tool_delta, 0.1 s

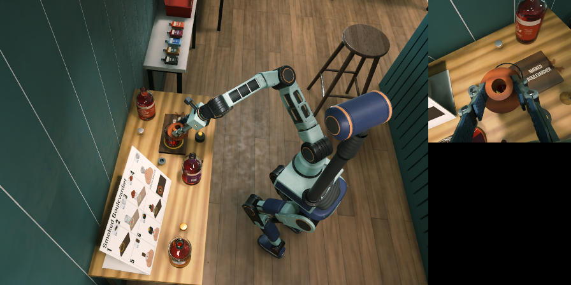R -59 1307 918, -56 81 17, 28 -1 96, 49. Base. Camera 2330, 6 84 54, 100 -7 0

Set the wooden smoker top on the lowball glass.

R514510515500500500491
